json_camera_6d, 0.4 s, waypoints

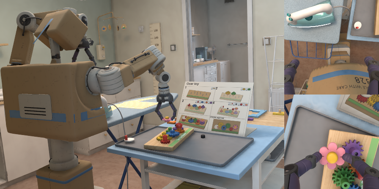R 137 130 1678, 11 96 26, 94 -2 -35, 39, tips 0 -27 146, 0 29 146. L -302 -141 1562, 7 99 15, 86 2 -51, 126, tips 0 75 146, 0 -74 147. Base. Camera 489, -7 -99 -15
{"right": {"position": [0.137, 0.130, 1.678], "rotation": [0.330, -0.288, 0.899, 0.937, -0.016, -0.349], "gripper": 0.039, "thumb": [0.000, -0.027, 0.146], "index": [0.000, 0.029, 0.146]}, "left": {"position": [-0.302, -0.141, 1.562], "rotation": [0.507, -0.169, 0.845, 0.859, 0.018, -0.512], "gripper": 0.126, "thumb": [0.000, 0.075, 0.146], "index": [0.000, -0.074, 0.147]}, "base": [0.000, 0.000, 0.000]}

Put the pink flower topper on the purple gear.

{"right": {"position": [0.187, 0.133, 1.660], "rotation": [0.454, -0.284, 0.845, 0.881, 0.004, -0.472], "gripper": 0.024, "thumb": [0.000, -0.013, 0.142], "index": [0.000, 0.008, 0.140]}, "left": {"position": [-0.301, -0.141, 1.562], "rotation": [0.507, -0.169, 0.845, 0.859, 0.018, -0.512], "gripper": 0.126, "thumb": [0.000, 0.075, 0.146], "index": [0.000, -0.074, 0.147]}, "base": [0.000, 0.000, 0.000]}
